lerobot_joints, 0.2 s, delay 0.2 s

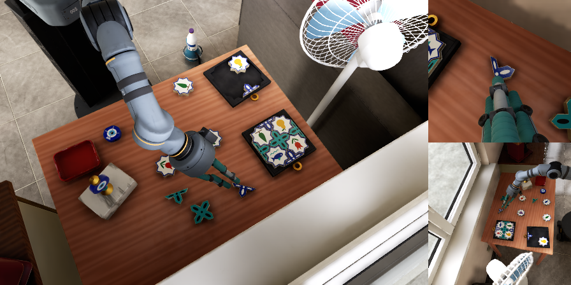R joints -10 32 73 47 -122 -49 83, 848 -81 56, 56 28 -78, 74 -59 32, 20. Torso joints 723. Base. Camera 944 -285 836, -24 31 -92, 75 66 2
{"j1.pos": -9.7, "j2.pos": 32.1, "j3.pos": 73.0, "j4.pos": 47.0, "j5.pos": -121.8, "j6.pos": -48.7, "j7.pos": 83.4, "grip.pos": 16, "t1.pos": 723.1, "forward.pos": 0.0, "left.pos": 0.0, "turn_left.pos": 0.0}

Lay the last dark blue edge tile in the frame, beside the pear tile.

{"j1.pos": -5.0, "j2.pos": 24.7, "j3.pos": 76.9, "j4.pos": 40.9, "j5.pos": -124.1, "j6.pos": -48.5, "j7.pos": 88.1, "grip.pos": 19, "t1.pos": 723.0, "forward.pos": -0.2, "left.pos": 0.1, "turn_left.pos": 0.0}
